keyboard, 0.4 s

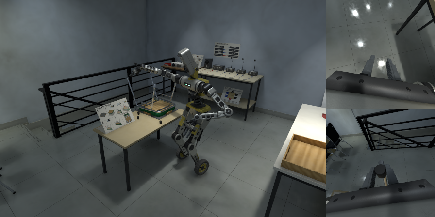R -408 614 2491, -74 56 36, 43 0 90, 29. L 226 1000 1642, -47 85 -23, -44 0 90, 34. Base. Camera 1720, 0 40 92, 100 0 0

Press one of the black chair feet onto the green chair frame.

R> a37 f8 w19 x29
